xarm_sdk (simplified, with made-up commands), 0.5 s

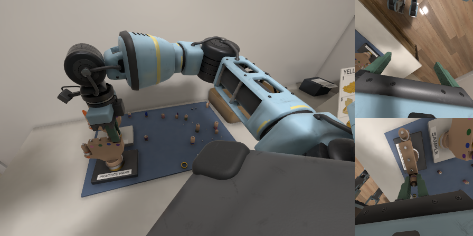R 503 -190 173, 0 -1 -100, 75 -66 0, 16. L 321 174 367, 0 0 -100, 0 100 0, 110. Base. Head -52 40. Camera 176 -67 488, 47 -61 -64, -79 -61 0
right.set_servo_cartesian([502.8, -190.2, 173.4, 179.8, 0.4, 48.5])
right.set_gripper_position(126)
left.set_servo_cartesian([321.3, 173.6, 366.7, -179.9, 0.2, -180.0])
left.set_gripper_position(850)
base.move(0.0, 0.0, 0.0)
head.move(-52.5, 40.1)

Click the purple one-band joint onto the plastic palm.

right.set_servo_cartesian([503.0, -190.3, 154.3, 180.2, 0.7, 48.5])
right.set_gripper_position(0)
left.set_servo_cartesian([322.3, 173.5, 366.4, -179.9, 0.1, -180.0])
